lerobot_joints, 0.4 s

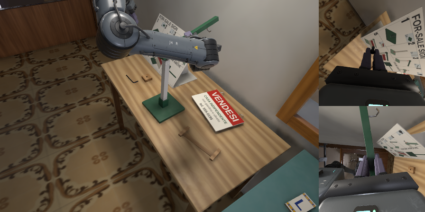R joints -11 52 -6 92 -66 47 -103, 350 -260 371, 17 98 -8, 28 -13 -95, 20. L joints -46 27 -35 134 49 -53 -128, 196 207 250, 43 4 -90, 78 -53 34, 12. Torso joints 631. Base. Camera 2 -992 790, 20 65 -74, 96 -27 3
{"right_j1.pos": -10.9, "right_j2.pos": 52.2, "right_j3.pos": -6.2, "right_j4.pos": 91.9, "right_j5.pos": -65.6, "right_j6.pos": 47.5, "right_j7.pos": -102.8, "right_grip.pos": 21, "left_j1.pos": -46.3, "left_j2.pos": 27.1, "left_j3.pos": -35.0, "left_j4.pos": 134.1, "left_j5.pos": 49.4, "left_j6.pos": -52.9, "left_j7.pos": -128.0, "left_grip.pos": 13, "t1.pos": 630.7, "forward.pos": 0.0, "left.pos": 0.0, "turn_left.pos": 0.0}

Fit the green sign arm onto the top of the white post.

{"right_j1.pos": -5.8, "right_j2.pos": 52.4, "right_j3.pos": -10.5, "right_j4.pos": 87.2, "right_j5.pos": -66.8, "right_j6.pos": 48.8, "right_j7.pos": -103.9, "right_grip.pos": 0, "left_j1.pos": -46.2, "left_j2.pos": 27.0, "left_j3.pos": -35.1, "left_j4.pos": 134.0, "left_j5.pos": 49.5, "left_j6.pos": -52.8, "left_j7.pos": -128.1, "left_grip.pos": 0, "t1.pos": 630.7, "forward.pos": 0.0, "left.pos": 0.1, "turn_left.pos": 0.0}
